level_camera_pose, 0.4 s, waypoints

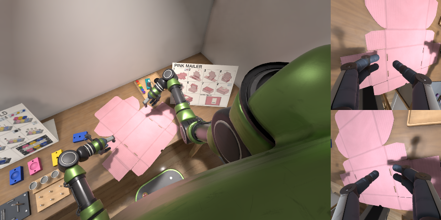R -105 791 492, -38 92 -13, 71 37 60, 30, tips 0 -24 145, 12 23 147, -12 23 147. L -308 790 228, 17 92 36, 69 -37 62, 30, tips 0 24 145, 12 -23 146, -12 -23 146. Base. Camera 914, 0 87 49, 100 0 0
R474698373462592487571537560030t500500500i500500500m500500500 L423698307517592536569463562030t500500500i500500500m500500500 B500500500

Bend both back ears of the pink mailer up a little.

R474706371465592483572538558030 L426706308521593532568463564030t500500501i500499500m500499500
